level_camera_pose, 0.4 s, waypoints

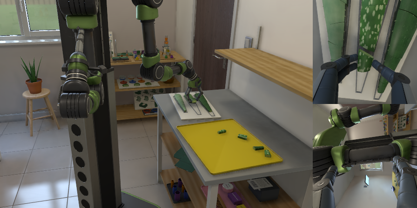R -249 205 917, -10 -14 98, -6 99 14, 126, tips 0 -75 146, 12 74 147, -12 74 147. L 249 677 1673, 0 100 0, 98 0 19, 30, tips 0 24 145, 12 -23 146, -12 -23 146. Base. Camera 1530, 0 39 92, 100 0 0
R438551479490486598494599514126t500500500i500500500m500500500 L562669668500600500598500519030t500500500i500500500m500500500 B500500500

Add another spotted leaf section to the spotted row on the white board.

L562673669500600500597500524016t500497500i500503499m500503499
